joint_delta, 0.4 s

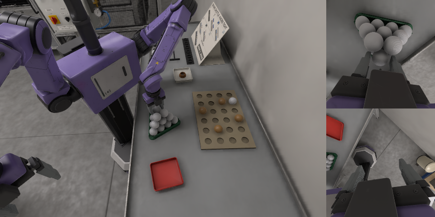R joints 166 -15 -45 96 52 -101 -14, 407 -421 1224, 0 0 -100, 0 -100 0, 94. L joints 138 26 56 131 -41 -69 85, 326 62 988, 0 0 -100, -29 -96 0, 52. Torso joints 754. Base. Camera 704 -244 1623, -44 41 -80, 74 67 -7

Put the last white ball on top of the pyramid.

R500499501498501498503500 L549570501483581412464500 B500500500
